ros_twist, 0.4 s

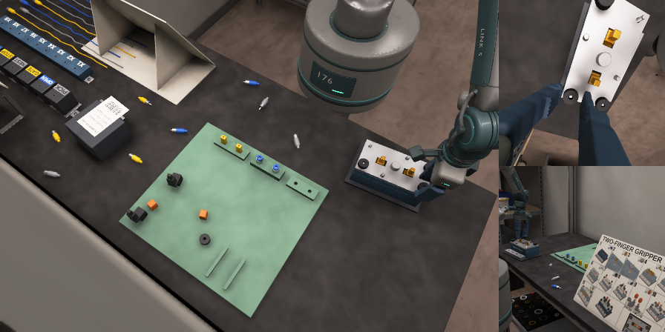R 428 346 93, -13 -1 -99, -98 -12 13, 33. Base. Camera 948 195 810, -41 -27 -87, -53 85 -1

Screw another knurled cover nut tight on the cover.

twist: {linear: {x: 0.021, y: -0.024, z: -0.016}, angular: {x: 0.00, y: 0.00, z: 2.11}}
gripper: {position: 0.033}
cmd_vel: {linear: {x: 0.000, y: 0.000}, angular: {z: 0.000}}
